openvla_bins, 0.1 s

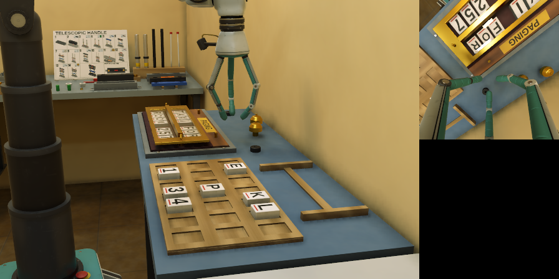R 59 -64 1155, 3 95 30, 84 -19 51, 38, tips 0 -26 200, 22 13 199, -22 13 200. Base. Camera 360, 0 -96 -29

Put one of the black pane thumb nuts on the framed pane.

132 128 126 127 100 121 56 128 128 128 128 128 128 128 128 128 128 128 128
